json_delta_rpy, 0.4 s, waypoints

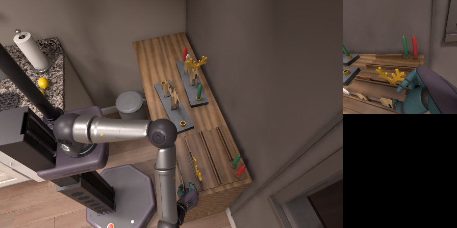R 447 -209 107, -3 73 -69, 100 4 0, 6, tips 15 31 124, 15 62 125, 6 43 74, -10 40 66, -21 39 59. Base. Camera 364 -481 1142, 8 54 -84, 98 -21 -4

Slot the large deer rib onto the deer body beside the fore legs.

{"arm": {"position": {"x": -1.5, "y": -1.4, "z": -12.5}, "rotation": {"roll": -0.3, "pitch": 0.1, "yaw": -0.4}, "grip": 0.08, "thumb": {"thumb_x": -0.3, "thumb_y": -0.8, "thumb_z": 0.2}, "index": {"index_x": -0.5, "index_y": 0.8, "index_z": 0.1}, "middle": {"middle_x": 0.0, "middle_y": 0.0, "middle_z": 0.7}, "ring": {"ring_x": -0.2, "ring_y": 0.5, "ring_z": -0.6}, "little": {"little_x": 0.0, "little_y": 0.1, "little_z": -0.3}}, "base": {"forward": -0.1, "left": 0.5, "turn_left": 0.0}}
